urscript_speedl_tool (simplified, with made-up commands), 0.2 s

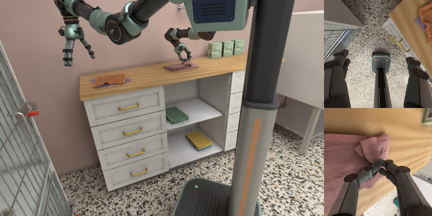R 178 312 1469, 53 83 20, 77 -56 30, 0, tips 0 -7 145, 12 6 147, -12 8 146. L -379 150 863, 0 100 0, 40 0 92, 126, tips 0 75 145, 12 -74 147, -12 -74 147. Camera 1249, -3 44 90, 100 7 0

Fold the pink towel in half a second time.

right: speedl(in_tool([0.005, 0.013, 0.070, -0.19, -0.01, 0.00]), a=5)
right: rq_move(255)
right: set_thumb([0.000, 0.000, 0.000])
right: set_index([0.000, 0.000, 0.000])
right: set_middle([0.000, 0.000, 0.000])
left: speedl(in_tool([0.000, 0.000, 0.000, 0.00, 0.00, 0.00]), a=5)
left: rq_move(0)
left: set_thumb([0.000, 0.000, 0.000])
left: set_index([0.000, 0.000, 0.000])
left: set_middle([0.000, 0.000, 0.000])
